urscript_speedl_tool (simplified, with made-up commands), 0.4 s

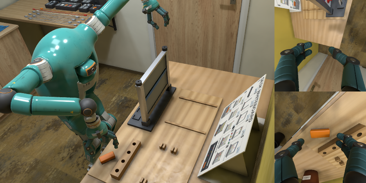R -274 899 680, 7 99 -13, 91 -1 41, 88, tips 0 -53 146, 12 52 147, -12 51 147. L 41 641 1268, 40 89 -21, -78 46 43, 45, tips 0 32 146, 12 -30 146, -12 -31 147. Base. Camera 980, -9 65 75, 99 14 0

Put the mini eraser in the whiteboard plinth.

right: speedl(in_tool([0.000, 0.000, 0.015, 0.01, 0.00, 0.02]), a=5)
right: rq_move(77)
right: set_thumb([0.000, 0.000, 0.000])
right: set_index([0.000, 0.000, 0.000])
right: set_middle([0.000, 0.000, 0.000])
left: speedl(in_tool([0.000, 0.000, 0.000, 0.00, 0.00, 0.00]), a=5)
left: rq_move(165)
left: set_thumb([0.000, 0.000, 0.000])
left: set_index([0.000, 0.000, 0.000])
left: set_middle([0.000, 0.000, 0.000])
set_base([0.000, 0.000, 0.000])
